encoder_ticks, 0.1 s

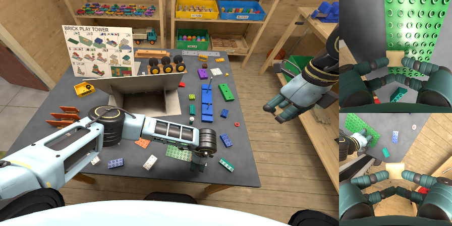R joints 129 74 -115 125 -73 99 -69, 360 -292 1130, -8 -3 -100, 48 -88 -1, 20, tips 19 -18 108, 19 18 108, -19 6 108, -19 -6 108. L joints 59 -3 -103 83 -122 75 83, 315 -109 817, 3 -4 -100, 98 -18 3, 20, tips 19 17 109, 19 -19 108, -19 -6 108, -19 6 108. Torso joints 779. Base. Head 4 56. Camera 124 3 1467, 56 4 -83, 7 -100 0
3516,2892,734,3469,1219,3170,1258,20,19,-18,108,19,18,108,-19,6,108,-19,-6,108,2717,2014,876,2993,658,2899,2997,20,19,17,109,19,-19,108,-19,-6,108,-19,6,108,779,0,0,2048,2095,2686

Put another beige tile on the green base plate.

3516,2892,734,3469,1219,3170,1258,5,19,-18,108,19,15,106,-19,4,107,-19,-4,106,2712,2012,871,2984,653,2891,2994,5,19,15,108,19,-15,106,-19,-3,106,-19,3,106,779,0,0,2048,2095,2686
